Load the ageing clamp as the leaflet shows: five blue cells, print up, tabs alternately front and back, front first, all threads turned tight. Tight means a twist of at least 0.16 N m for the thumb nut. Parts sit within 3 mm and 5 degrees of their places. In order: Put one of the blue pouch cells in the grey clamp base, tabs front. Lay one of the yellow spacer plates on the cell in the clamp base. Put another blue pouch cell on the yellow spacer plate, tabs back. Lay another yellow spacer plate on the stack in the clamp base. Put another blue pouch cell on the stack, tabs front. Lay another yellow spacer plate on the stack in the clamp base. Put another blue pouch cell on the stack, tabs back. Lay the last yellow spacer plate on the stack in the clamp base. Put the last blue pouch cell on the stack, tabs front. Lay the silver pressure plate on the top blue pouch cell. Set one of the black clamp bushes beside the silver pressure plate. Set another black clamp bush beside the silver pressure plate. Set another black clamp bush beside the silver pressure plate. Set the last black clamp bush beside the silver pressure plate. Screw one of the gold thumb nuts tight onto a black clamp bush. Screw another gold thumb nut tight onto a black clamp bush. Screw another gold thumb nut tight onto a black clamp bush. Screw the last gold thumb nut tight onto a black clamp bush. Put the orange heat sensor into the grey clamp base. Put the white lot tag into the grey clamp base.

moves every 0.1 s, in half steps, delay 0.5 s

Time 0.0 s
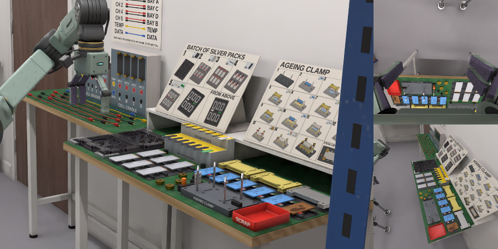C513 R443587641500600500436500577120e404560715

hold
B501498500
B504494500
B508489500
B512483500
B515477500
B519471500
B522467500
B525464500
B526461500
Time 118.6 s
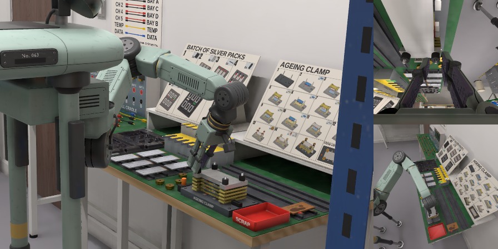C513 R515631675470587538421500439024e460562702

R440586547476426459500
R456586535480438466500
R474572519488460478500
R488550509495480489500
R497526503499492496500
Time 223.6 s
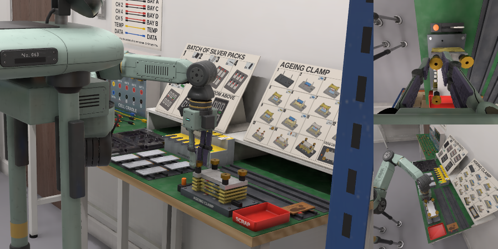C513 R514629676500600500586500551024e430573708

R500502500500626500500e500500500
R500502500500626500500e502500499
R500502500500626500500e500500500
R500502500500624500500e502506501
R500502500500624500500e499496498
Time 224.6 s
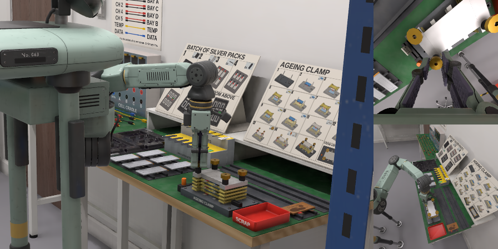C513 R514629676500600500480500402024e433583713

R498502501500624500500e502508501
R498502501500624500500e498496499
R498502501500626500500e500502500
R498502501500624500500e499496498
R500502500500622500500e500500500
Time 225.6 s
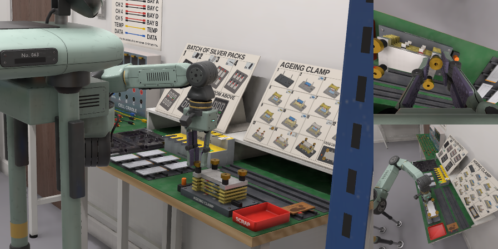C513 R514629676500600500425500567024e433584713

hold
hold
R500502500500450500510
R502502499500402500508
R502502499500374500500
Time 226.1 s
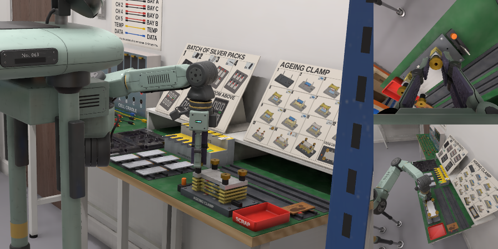C513 R514629676500600500517500599024e435589714

R502500499500374500500
R501500502500378500500e482438478
R501498502500374500500e484446479
R500498500500374500500e491470488
R500500500500376500500e498496499
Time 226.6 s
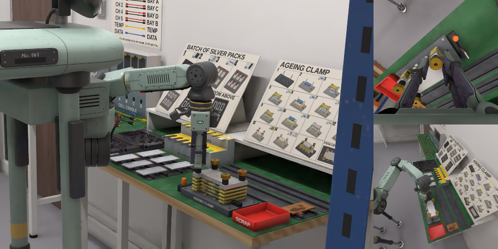C513 R514629676500600500490500600031e434587713

R501500502500376500500e498500501
R501500502500378500500e499506502
R500500500500374500500e498502501
R500500500500374500500e498500501
R498500501502376499500e499506502
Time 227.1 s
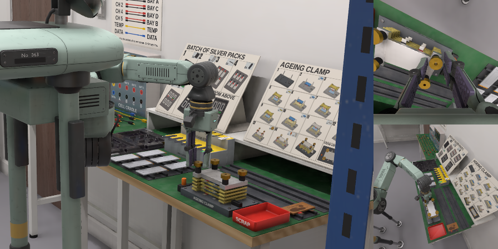C513 R514629676500600500407499536032e431574709

R498500501502376499500e498502501
R500500500500374500500e498498499
R500500500500378500500e500498500
R498500501500378500500e498502501
R498500501500376500500e501506502
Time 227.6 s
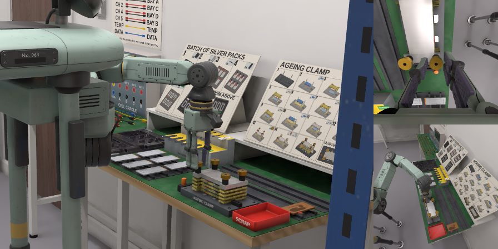C513 R514629676500600500425499433032e431574709

R500500500500376500500e500500500
R501500498500376500500e499494498
R499500498500374500500e499496498
R498500499500378500500e499500498
R500500500500376500500e502502499
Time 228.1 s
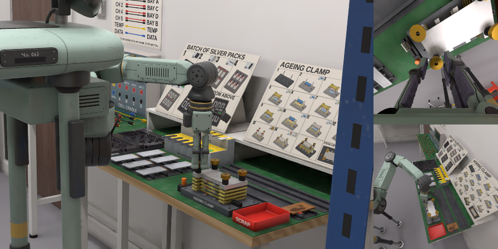C513 R514629676500600500526500403032e430574709

R500500500500392500486e502504501
R500500500500476500500
R500500500500564500500e515548519
R500500500501616502500
R501500502500626500500e514538513
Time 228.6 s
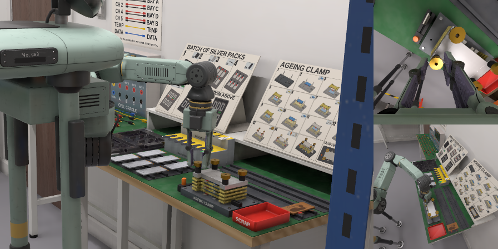C513 R514629676500600500600500491032e430574709

R501500502500628500492e506520507
R501500502500628500500e500500500
R501500502500626500500e501506502
R500500500500626500500e500500500
R500500500500626500500e499494498
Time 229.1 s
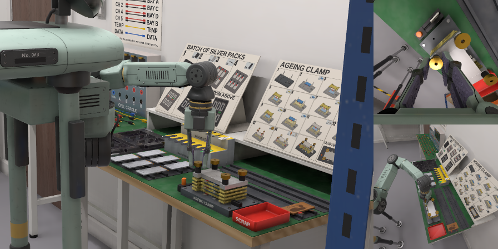C513 R514629676500600500598500480024e432582712

R500500500500626500500e500500500
R500500500500626500500e499496498
R500500500500628500500e502506501
R500500500500628500500e499494498
R500500500500626500500e502500499
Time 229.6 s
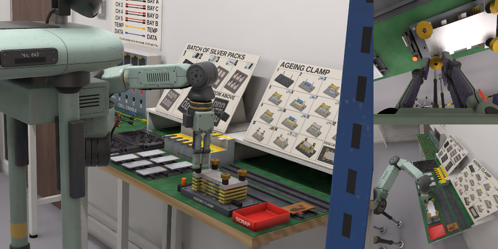C513 R514629676500600500523500403024e433584713

R500500500500628500500e500500500
R500500500500630500500e502500499
R499500498500626500500e502504501
R499500498500624500500e499494498
R500500500500628500500e502500499
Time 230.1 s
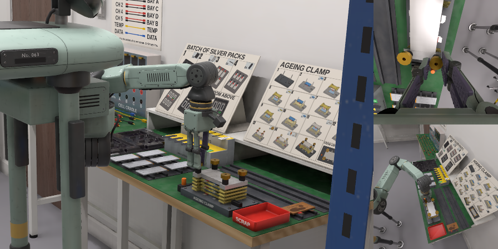C513 R514629676500600500416500445024e433584713

R498500501500628500500e499496498
R498500501500628500500e500502500
R498500501500628500500e500502500
R498500501500628500500
R498500501500616500500e515536508
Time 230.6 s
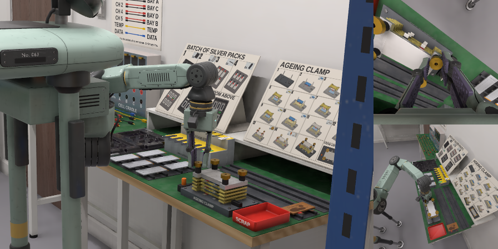C513 R514629676500600500409500542024e433584713

R498500501500576500500
R498500501500532500500
hold
hold
R500500500501448502510
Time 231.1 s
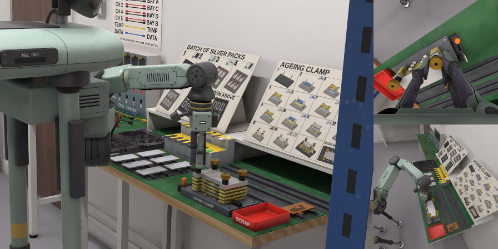C513 R514629676500600500499500600024e434586713

R500500500501398502509
R500500500500374500500
R500500500500372500500e480440481
R501500502500374500500
R501500502500376500500e488460485
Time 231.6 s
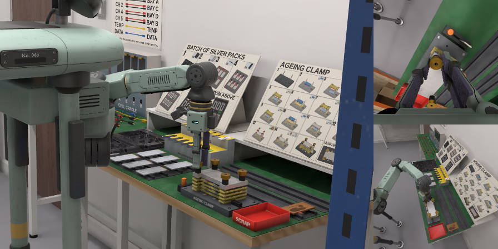C513 R514629676500600500531500595024e435588714

R501500502500374500500e494482491
R500500500500376500500e498500501
R500500500502372499500e498502501
R500500500502374499500e498496499
R500500500500374500500e499506502
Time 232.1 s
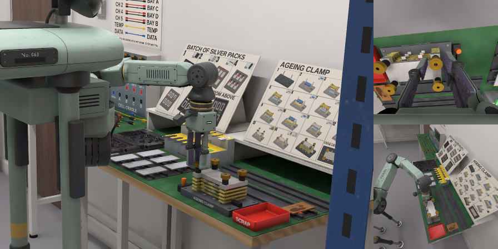C513 R514629676499600500438500578033e431576710

R500498500500372500500e498500501
R500500500500374500500e498500501
R501500502500372500500e499504502
R498500501500374500500e498498499
R498500501500374500500e498498499
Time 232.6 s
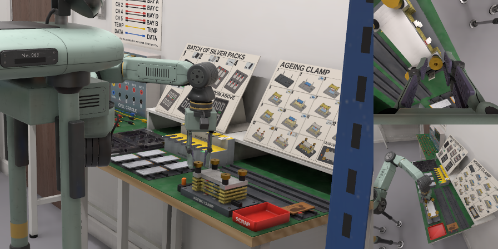C513 R514630676500600500402500478033e431574709

R498500501502372499500e498498499
R500500500500372500500e499498498
R500500500500372500500e502502499
R499500498500374500500e500500500
R499500498500374500500e499496498
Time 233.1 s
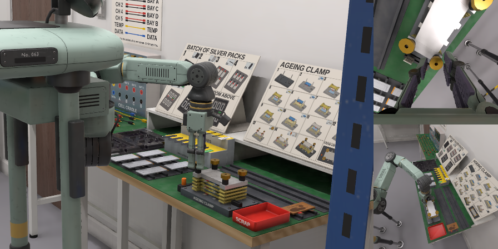C513 R514629676500600500477500403033e430574709

R500500500500374500500e502502501
R500500500500372500500e502500499
R500500500500388500485e503508503
R499500498500472500500
R500500500500566500500e515550519
